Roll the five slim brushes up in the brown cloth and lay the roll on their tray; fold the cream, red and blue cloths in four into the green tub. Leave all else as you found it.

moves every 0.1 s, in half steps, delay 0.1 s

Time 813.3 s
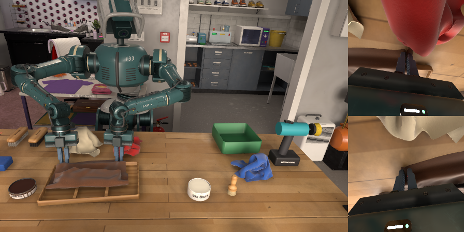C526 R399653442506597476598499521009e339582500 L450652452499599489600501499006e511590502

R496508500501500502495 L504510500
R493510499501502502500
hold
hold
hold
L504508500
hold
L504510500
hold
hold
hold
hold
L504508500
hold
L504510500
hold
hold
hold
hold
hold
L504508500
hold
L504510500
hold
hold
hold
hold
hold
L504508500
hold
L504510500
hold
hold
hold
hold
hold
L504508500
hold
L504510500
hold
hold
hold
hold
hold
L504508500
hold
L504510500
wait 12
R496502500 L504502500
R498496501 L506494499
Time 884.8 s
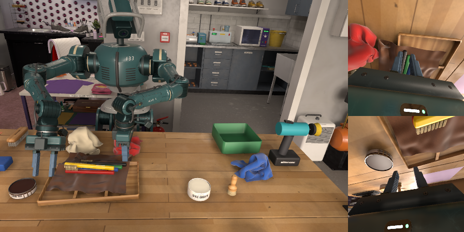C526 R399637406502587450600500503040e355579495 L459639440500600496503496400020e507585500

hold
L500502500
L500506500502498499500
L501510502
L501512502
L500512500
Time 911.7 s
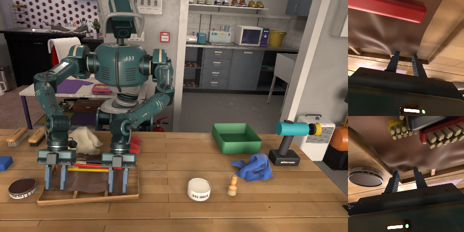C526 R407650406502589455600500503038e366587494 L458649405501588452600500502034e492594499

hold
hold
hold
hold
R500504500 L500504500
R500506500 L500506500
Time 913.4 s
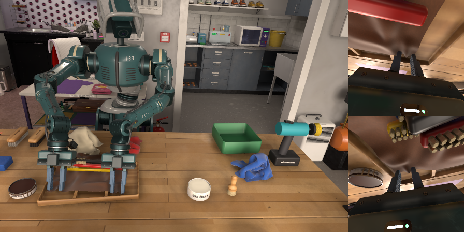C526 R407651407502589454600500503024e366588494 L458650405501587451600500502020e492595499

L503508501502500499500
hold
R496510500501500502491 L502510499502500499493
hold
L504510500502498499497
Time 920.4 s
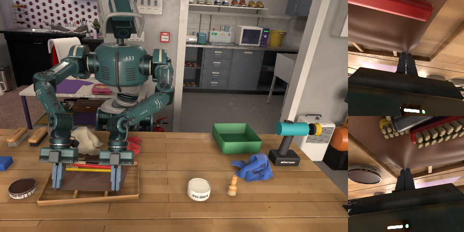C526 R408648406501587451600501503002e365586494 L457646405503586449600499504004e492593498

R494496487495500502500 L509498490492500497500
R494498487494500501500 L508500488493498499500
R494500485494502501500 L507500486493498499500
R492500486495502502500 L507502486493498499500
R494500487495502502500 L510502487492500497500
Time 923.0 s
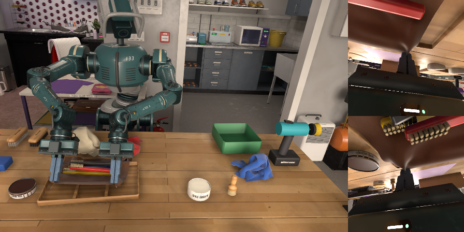C526 R409639404502577437600500503002e359582494 L457637403503574433600500504002e501592499

R496478515494500501500 L505476517
R495480513494500501500 L504480518496500500500
R495482513494502501500 L504482518495500498500
R494484516494502501500 L504484518495498498500
R495486518494502501500 L505484517493498499500
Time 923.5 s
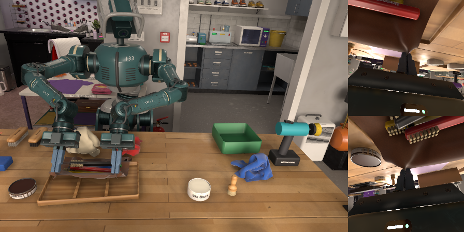C526 R409633408502573432600500503002e353578495 L456631408503571430600499503002e508589501

R494486516492502501500 L504486520493500499500
R496486515492500501500 L504488520495500498500
R495490518491500500500 L504490520495498498500
R493492518491502500500 L505492522493498499500
R495494519492502501500 L504494524494498501500
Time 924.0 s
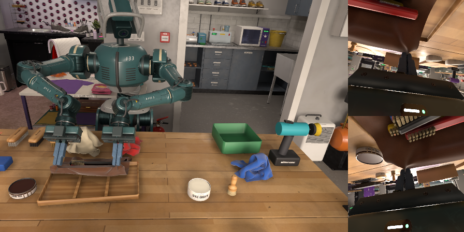C526 R409630412502569428600500503002e348577497 L456627413503567426600499503002e513588502

R495494519492502501500 L504496524494500501500
R495496519492502501500 L503496523493500499500
R494498516492502501500 L504498520495498498500
R495498513494502501500 L505500515497498497500e511494504
L504500509
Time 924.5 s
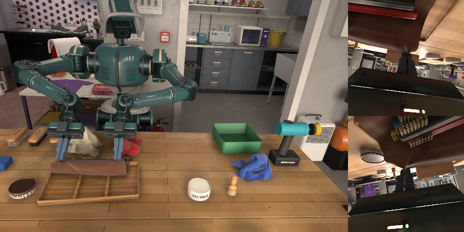C526 R408628418502562422600500503002e344577498 L456626420503562421600500504002e517589504

hold
hold
hold
hold
hold
R493500505498500501500e496494502 L504502505498498501500
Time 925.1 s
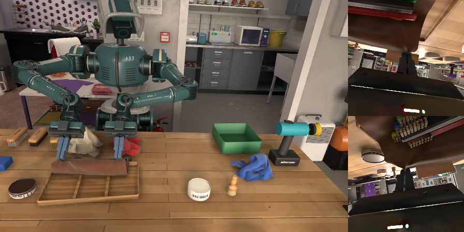C526 R408628419502561421600500503002e343577499 L456625421504561421600499504002e518589504

R493502510496500502500 L504506509496498500500
R494502511494502501500 L504508514495500498500
R495504513494502501500 L505508515495500498500
R495504513 L505510517
R495504513496502502500 L504510520497498499500
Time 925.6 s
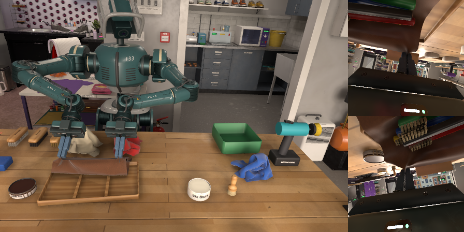C526 R408629422503558419600500503002e341577499 L456627424503558418600499503002e520590505

R493506514496502502500 L503512521497498499500
R494508516 L504516520497498499500
R496508515498500501500 L504518520
R496508515 L503516521499496498500
R494508511498500501500 L502516519499496498500
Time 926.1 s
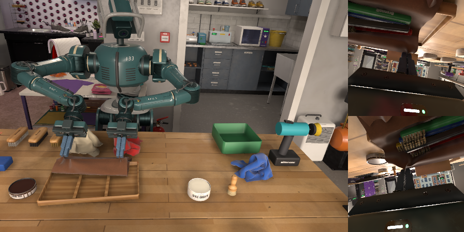C526 R408630426503557418600500504002e340578500 L456630430504556417600499504002e522593507

R495508509498500501500 L503512516
L504508509
hold
R496500500
hold
hold
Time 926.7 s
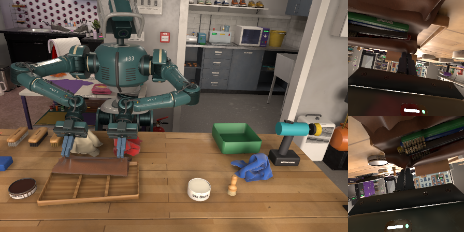C526 R408631428504556417600500505002e339579500 L455632433505556417600499505002e522595507

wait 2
R496502502 L503502503
R495502504 L502504505
R495502504 L503504507
R495502504500502500510 L505504507499498498510
R496502502500502500508 L504504505500498500508
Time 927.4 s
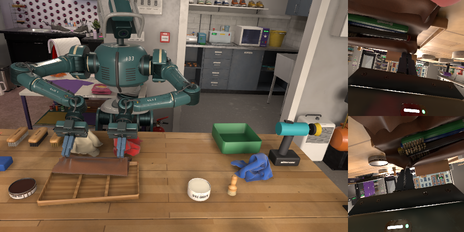C526 R408632429504556417600500505002e338580501 L455633434505556417600499505002e522595507

R498500501 L501502502500500500500
hold
R500500500500500500510 L500500500500500500510
hold
R500500500
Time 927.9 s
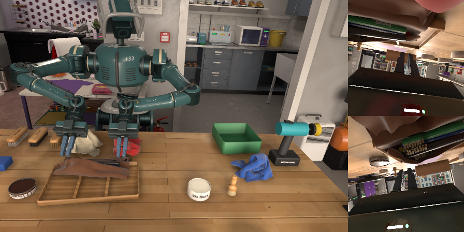C526 R407632429503556417600500504010e338580501 L456633434505555417600499506010e522595508

hold
R500500500500500500510 L500500500500500500510
hold
hold
hold
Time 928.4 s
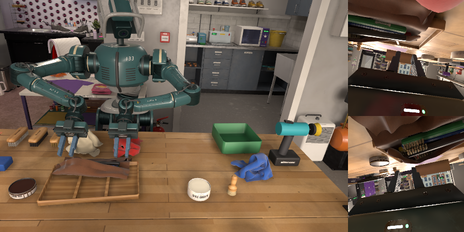C526 R408632429503556417600500504030e338580501 L456633434505555417600499506030e522595508

R500500500500500500510 L500500500500500500510
hold
hold
hold
R500498500 L500500500502500499500
R501494497504500500500e504486498 L499496498506500499500e496486495
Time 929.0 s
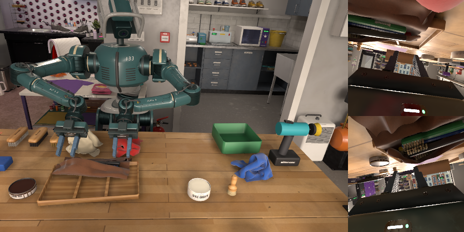C526 R408632429503556417600500504040e338580501 L456633434505555417600499506040e522595508

R503490497512500501503 L498488495509500500503
R507484495518500501500 L496480491516500502500
R509480492522500501500 L495478489524500500504
R509482490525500502500 L496480486527500501500
R509486490527500501503 L495486485527500501500
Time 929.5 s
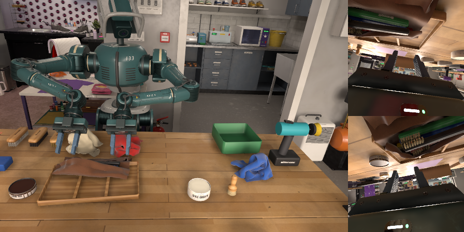C526 R409628428502567426600501504043e340575500 L455629432505567426600498506044e520590506

R509492490526500500500 L494492485525500502500
R505498487526500500500 L494498485525500502503
R503502488527500501500 L494504485526500500500
R503504486527500501503e535492489 L495504483527500501500
R504504485525500502500 L495504483525500502500
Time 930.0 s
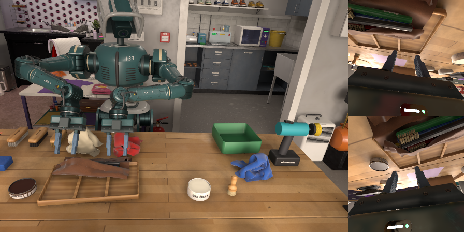C526 R411627424502584446600501504049e347572497 L453628428504584445600498506047e513586502

R505502487522500501500 L495504485522500501504
R502504490520500500500 L494506487520500500500
R501504493515500500500 L496504491515500500500
R500502496509500500500 L498500495509500500500
hold
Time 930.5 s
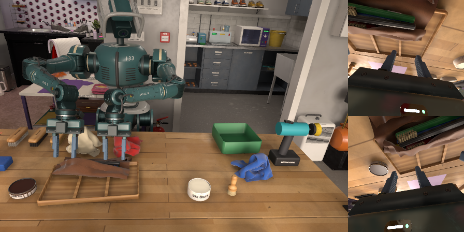C526 R411628421501592461600501504049e356572495 L452629424504592461600498505051e503585499

hold
hold
R501508497503500501500 L499512494503500501504
R504518494506500499500 L497522488507500501509
R508526492510498498500 L495530485510500502500
R505530491511498500500 L495532485510500502504
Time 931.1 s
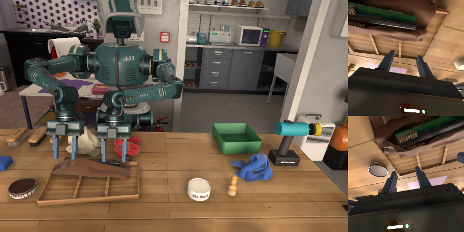C526 R411629421501593464600501504049e359574494 L452631423503593464600499505059e500586499

R506528493509500500500 L496534486509500500500
R503528497508500499500 L498534490507500501500
R502526499506500499500 L498534496505500502500
R500522500 L500534500
R500516500503500501500 L500530500502500499500
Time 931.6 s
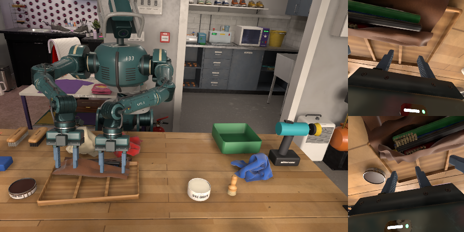C526 R413638419502596473600500505049e365579493 L451641420501596473600500505064e492589498

R498512501 L499522503502500499500
R501506506502500499500 L499510507503500501500
R500500511504500500500 L500500511504500500500e506492499
R499496513 L501494513504500500500
R499494513504500500500 L500492515504500500500
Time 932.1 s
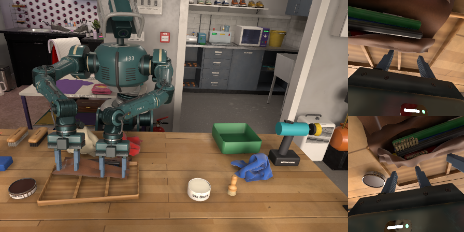C526 R413640421501597475600500505049e366580493 L451645421501597475600500505064e491591498

R499490512504500500500 L499490513504500500500
R500486511504500500500 L500488511504500500500
R500484509504500500500e500486500 L500488509504500500500
R501482508504500500500e501482502 L500488509504500500500
R500482509504500500500 L499488512504500500500
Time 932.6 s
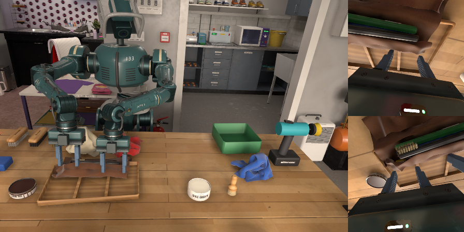C526 R413637424501598479600500505049e364578493 L451643424501598479600500505064e493589498

R500484509504500500500 L501488513506500499500
R500484511506500499500 L499486513
R499488513506500499500 L497488514504500500500
R499492513504500500500 L500490515507500501500
R498494516507500501500 L501492517507500501500
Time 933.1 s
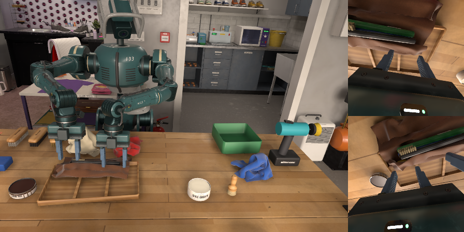C526 R413633426501599484600500505049e364575494 L451639428501599483600500505064e495588498

R499496518507500501500 L499494518506500499500
R500498520507500501500 L499496518506500499500
R499500518506500499500 L499498518506500499500
R501500517506500499500 L500502520507500501500
R499504518506500499500 L501504522507500501500
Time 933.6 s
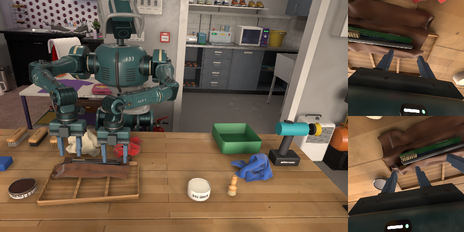C526 R412632431501599490600500505049e362575494 L451638433501599489600500505064e496588498

R499504518504500500500 L500502520504500500500
R499504513504500500500 L498502516504500500500
R500502511 L499502513
R501502506503500501500
hold
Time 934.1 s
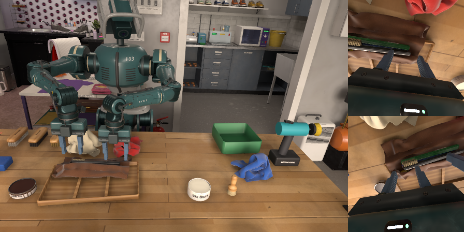C526 R412633435501600494600500505049e361575494 L450638438500600494600500505064e499589499

L498502501
hold
hold
hold
R496500491497500499495 L499496492497500499506
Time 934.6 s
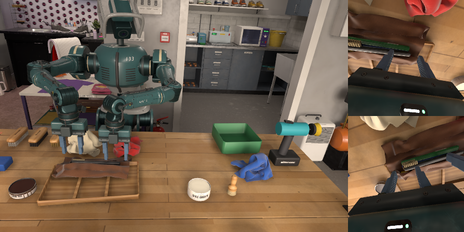C526 R412633436500600495600500505049e361575494 L450639438500600494600500505064e499589499

R490500482496502500491 L496490482496500500511
R486498478493502499500 L496486476494502501500
R484498474491502500496 L496486471493502499506
R484498474491502500500 L495488469491502500500
R487500475491500500500 L493492470491502500500
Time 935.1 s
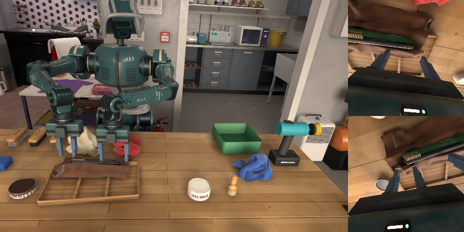C526 R409632430501599489600500504036e360576494 L449636432500599489600500504080e495587498

R490502476491500500500 L493498470489500500500
R490506478492500501500 L493500468488500499504
R491512480494500501500 L493502468488500499500
R492514482494500501500 L492502471487500499500
R493512484494500501500 L493502475489500500500
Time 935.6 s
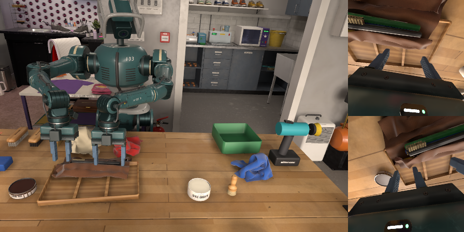C526 R406634424501598482600500504036e360577494 L447635424501598479600500503084e490586497

R496508486496500500500 L496502480491500500500
R499506492497500499500 L497500488
L499500498498500501503
hold
L500500500
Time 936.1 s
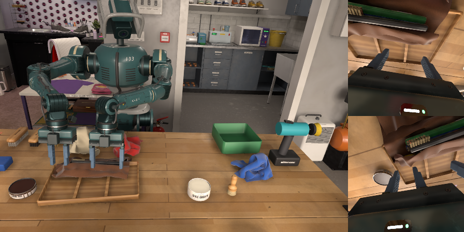C526 R405636422501598479600500504036e360578494 L446636420501596474600500503087e488586497

hold
hold
hold
R505506496
R510516493498500501500
R512522493e515504500
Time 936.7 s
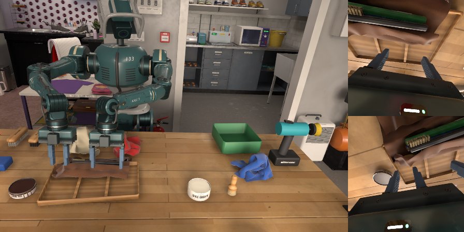C526 R406636421501598479600500504036e361578494 L446636420501596474600500503087e488586497

R509522492497500499500
R507522495
R502522499
R500520500
R500516500
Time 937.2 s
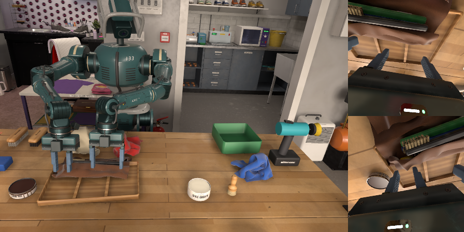C526 R408642420501597478600500504036e364581493 L446636420501596474600500503087e488586497

R500508500
hold
R500500500
hold
R500500500500500500464
hold
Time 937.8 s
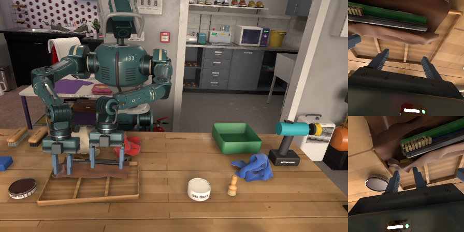C526 R408645420501597477600500504036e364582493 L446636420501596474600500503087e488586497

hold
hold
hold
hold
hold
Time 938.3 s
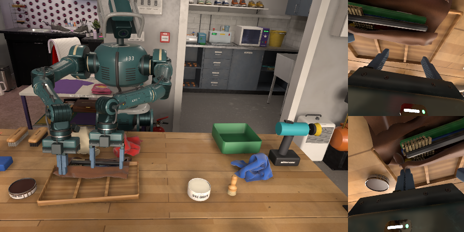C526 R408645420501597477600500504002e364582493 L446636420501596474600500503087e488586497

hold
hold
hold
hold
R500494500494500501500
R498486501487500501500
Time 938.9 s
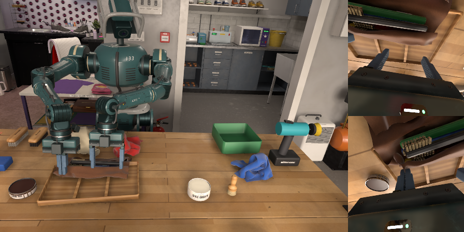C526 R408645420501597477600500504002e364582493 L446636420501596474600500503087e488586497

R499480503485500500500
R500480504482500499500
R501478506479500498500
R499478507478500499500
R499478507478500499500
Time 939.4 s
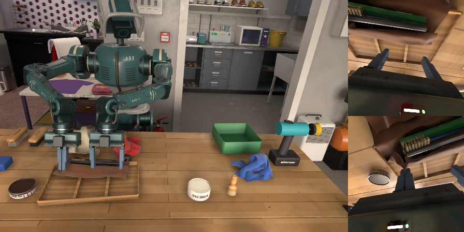C526 R408640421501593462600500504002e355578495 L446636420501596474600500503087e488586497

R500478509476500500500e469482509
R499478512474500500500e468478512
R500480515473500499500
R500482515475500498500
R500486515476500500500
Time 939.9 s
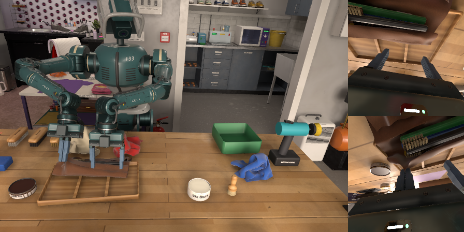C526 R408634424502581441600500503002e346574498 L447636420501596474600500503087e488586497

R500488515476500500500
R500492515478500499500
R498494516480500500500
R499496518480500500500
R500496515482500499500
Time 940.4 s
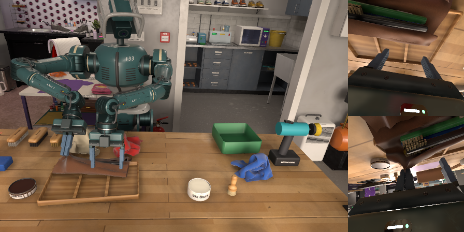C526 R408631428503567425600500504002e340575500 L446636420501596474600500503087e488586497

R500498511487500499500
R500498504494500501500
R499500503
hold
hold
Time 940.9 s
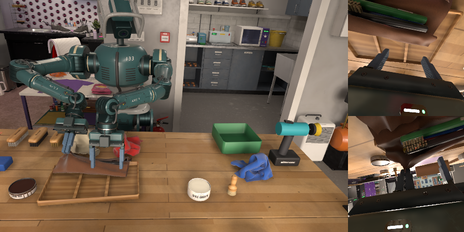C526 R408630431503559419600500504002e338577501 L446636420501596474600500503087e488586497

hold
hold
hold
hold
hold
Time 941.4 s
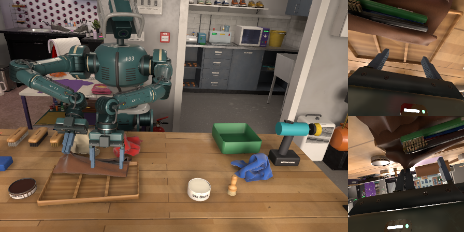C526 R408630431503559419600500504002e338577501 L446636420501596474600500503087e488586497

R500500500496498495500e491500504
R500498500491494489500e481504511
R501500502488490483500 Le503496501
R501498502487488481500
R501496502486486482500
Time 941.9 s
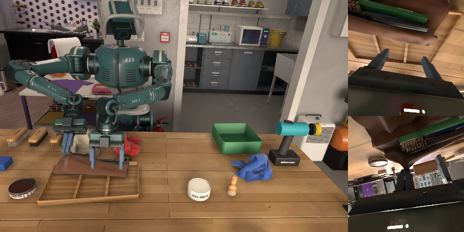C526 R408630431510554416599493508002e335578503 L446636420501597474600500503087e488586497

R500502504486484484500
R501498502490484487500
R501498502492484491500
R502498504494482496500
R499498503497478499500
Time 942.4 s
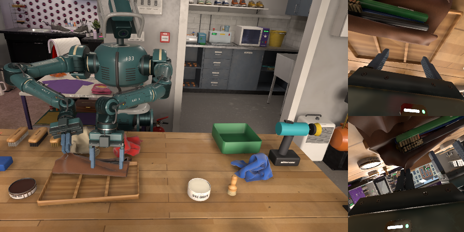C526 R408629432529542414596481523002e326583508 L446636420501596474600500503087e488585497

R499498503497474503500
R501498502497472503500
R501498502497470503500
R499498503497468503500
R501498502496468506500
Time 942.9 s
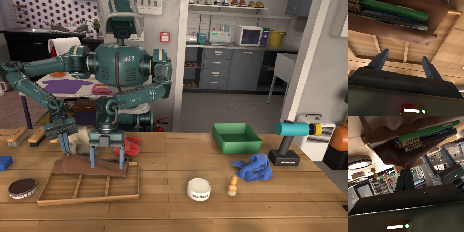C526 R408629432548540422587484546002e321582512 L446636420501596474600500503087e488585497

R501498502496468506500
R500500504497468503500
R499500503495470504500
R501500502493470505500
R502500504494472507500
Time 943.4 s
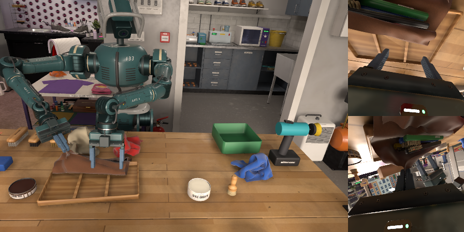C526 R408629433568540438570490570002e319577514 L446636420501596474600500503087e488585497

R500500504491472508500
R502500504488472507500
R502502504486474508500
R502502504484474509500
R500502504482472508500
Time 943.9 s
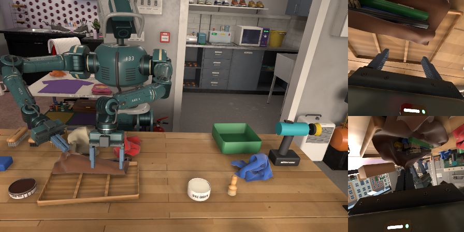C526 R408629434579540454550502587002e320576513 L446636420501596474600500503087e488585497

R500502504480472509500
R500502504480474509500
R502502504480476509500
R502502504480476509500
R502502504480476509500
